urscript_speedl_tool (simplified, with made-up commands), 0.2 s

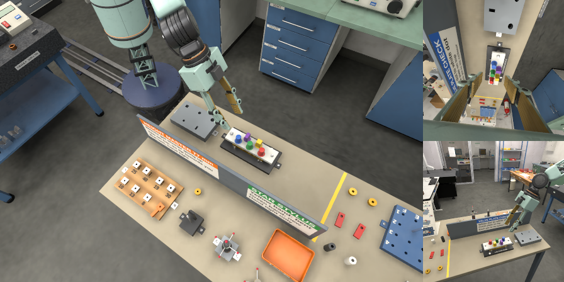R 21 734 516, 40 88 -27, 57 -1 82, 70. Base. Camera 930, -6 87 49, 100 6 0

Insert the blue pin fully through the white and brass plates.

halt
